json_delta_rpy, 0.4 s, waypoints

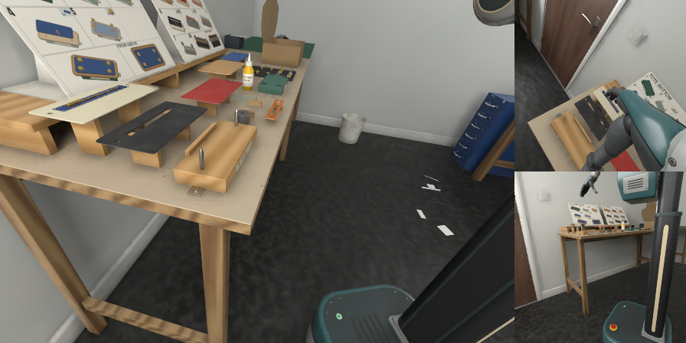R 482 -199 1113, 0 0 -100, 100 0 0, 96, tips 15 -29 112, 21 123 113, 4 124 114, -13 123 111, -28 117 92. Base. Camera 533 197 1075, -20 -80 -57, -98 19 8

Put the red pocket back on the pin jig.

{"arm": {"position": {"x": 4.2, "y": -86.0, "z": -56.3}, "rotation": {"roll": -0.1, "pitch": -2.2, "yaw": -4.1}, "thumb": {"thumb_x": 0.0, "thumb_y": 1.5, "thumb_z": 1.6}, "index": {"index_x": 0.0, "index_y": -3.7, "index_z": 3.0}, "middle": {"middle_x": 0.0, "middle_y": -2.8, "middle_z": 2.3}, "ring": {"ring_x": 0.0, "ring_y": -3.5, "ring_z": 3.6}, "little": {"little_x": 0.0, "little_y": -2.0, "little_z": 2.0}}, "base": {"forward": 0.0, "left": 0.1, "turn_left": 0.0}}
